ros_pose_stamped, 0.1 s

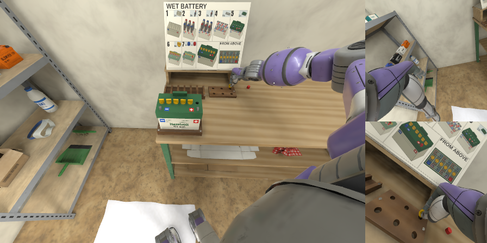R 541 -575 906, 18 -9 -98, 88 -43 20, 0, tips 15 39 124, 16 55 125, 6 44 66, -10 41 58. L 331 399 1094, 0 0 -100, -100 0 0, 96, tips 15 12 123, 21 -106 124, 4 -106 125, -13 -107 122. Base. Head -27 53. Camera 124 -34 1367, 53 -28 -80, -46 -89 0
right_pose: {position: {x: 0.5408, y: -0.5748, z: 0.9056}, orientation: {x: 0.844, y: 0.527, z: 0.054, w: 0.088}}
right_gripper: {position: 0.0000}
right_thumb: {thumb_x: 0.0147, thumb_y: 0.0393, thumb_z: 0.1242}
right_index: {index_x: 0.0162, index_y: 0.0553, index_z: 0.1251}
right_middle: {middle_x: 0.0061, middle_y: 0.0441, middle_z: 0.0659}
right_ring: {ring_x: -0.0104, ring_y: 0.0414, ring_z: 0.0577}
left_pose: {position: {x: 0.3313, y: 0.3985, z: 1.0945}, orientation: {x: -0.707, y: 0.707, z: -0.001, w: 0.000}}
left_gripper: {position: 0.0960}
left_thumb: {thumb_x: 0.0151, thumb_y: 0.0120, thumb_z: 0.1231}
left_index: {index_x: 0.0211, index_y: -0.1057, index_z: 0.1242}
left_middle: {middle_x: 0.0040, middle_y: -0.1062, middle_z: 0.1253}
left_ring: {ring_x: -0.0125, ring_y: -0.1069, ring_z: 0.1215}
base: {forward: 0.0000, left: 0.0000, turn_left: 0.000}
head: {pan: -0.479, tilt: 0.931}

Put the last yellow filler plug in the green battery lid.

right_pose: {position: {x: 0.5346, y: -0.5601, z: 0.9233}, orientation: {x: 0.806, y: 0.584, z: 0.057, w: 0.078}}
right_gripper: {position: 0.0001}
right_thumb: {thumb_x: 0.0160, thumb_y: 0.0514, thumb_z: 0.1201}
right_index: {index_x: 0.0180, index_y: 0.0444, index_z: 0.1212}
right_middle: {middle_x: 0.0061, middle_y: 0.0441, middle_z: 0.0634}
right_ring: {ring_x: -0.0104, ring_y: 0.0422, ring_z: 0.0560}
left_pose: {position: {x: 0.3310, y: 0.3986, z: 1.0946}, orientation: {x: -0.707, y: 0.707, z: -0.001, w: 0.000}}
head: {pan: -0.479, tilt: 0.930}
